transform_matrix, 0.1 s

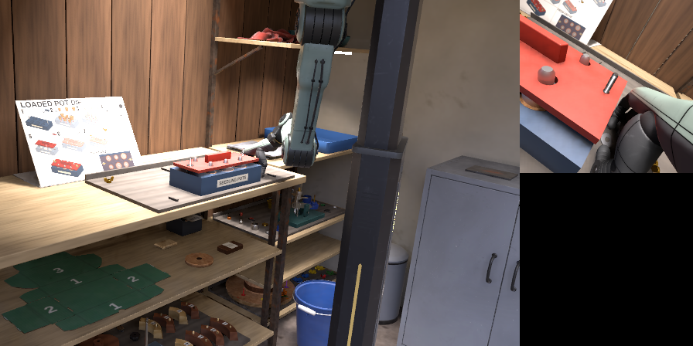R 394 -449 9, 6 16 -98, 96 -26 2, 19, tips 23 30 128, 23 83 130, 8 53 89, -13 49 79. Base. Camera -223 1355 528, 29 -92 -25, -94 -32 8
matrix: 0.257 0.965 0.060 0.394 0.951 -0.263 0.162 -0.449 0.172 0.016 -0.985 0.009; gripper: 0.019; thumb: 0.023 0.030 0.128; index: 0.023 0.083 0.130; middle: 0.008 0.053 0.089; ring: -0.013 0.049 0.079
base: 0.000 0.000 0.000

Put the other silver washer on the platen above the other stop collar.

matrix: 0.256 0.965 0.062 0.395 0.951 -0.263 0.163 -0.449 0.174 0.017 -0.985 0.007; gripper: 0.012; thumb: 0.022 0.035 0.128; index: 0.023 0.078 0.130
base: 0.000 0.000 -0.001
